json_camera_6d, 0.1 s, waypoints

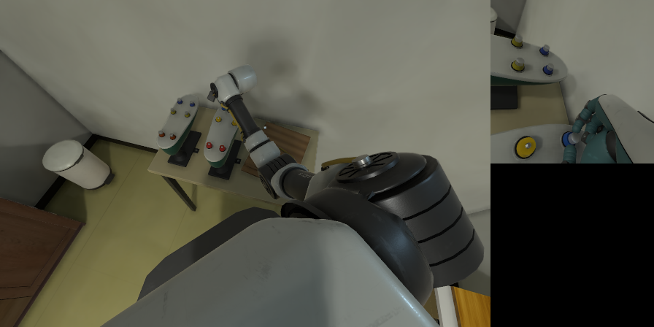R -82 -226 803, 0 48 88, -59 -71 39, 8, tips 18 31 106, 18 64 108, 6 43 74, -10 40 66, -22 39 59. Base. Head -33 61. Camera 785, 0 -48 -88
{"arm": {"position": [-0.082, -0.226, 0.803], "rotation": [-0.809, 0.514, -0.284, -0.587, -0.712, 0.385], "gripper": 0.008, "thumb": [0.018, 0.031, 0.106], "index": [0.018, 0.064, 0.108], "middle": [0.006, 0.043, 0.074], "ring": [-0.010, 0.040, 0.066], "little": [-0.022, 0.039, 0.059]}, "base": [0.000, 0.000, 0.000], "head": [-0.576, 1.067]}

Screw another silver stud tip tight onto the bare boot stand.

{"arm": {"position": [-0.072, -0.235, 0.808], "rotation": [-0.811, 0.513, -0.282, -0.585, -0.710, 0.392], "gripper": 0.007, "thumb": [0.018, 0.031, 0.105], "index": [0.018, 0.063, 0.108], "middle": [0.006, 0.044, 0.072], "ring": [-0.010, 0.040, 0.065], "little": [-0.021, 0.039, 0.059]}, "base": [0.000, 0.000, -0.001], "head": [-0.572, 1.066]}
